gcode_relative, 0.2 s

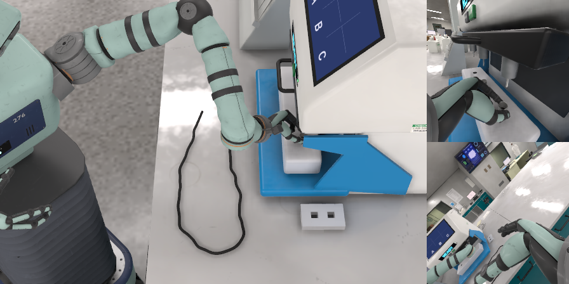R 421 -93 398, -13 98 -13, 94 8 -34, 81, tips 13 -10 103, 18 89 104, 3 90 105. L 565 527 119, 63 42 -66, 56 -83 0, 7, tips 13 -24 105, 13 -50 105, 5 -36 61. Camera 1123 -269 1364, -45 40 -80, 70 72 -3

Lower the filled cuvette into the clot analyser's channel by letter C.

T2 G91 G1 X0.1 Y0.1 Z-2.1 A0.0 B0.0 C0.0 S3.9
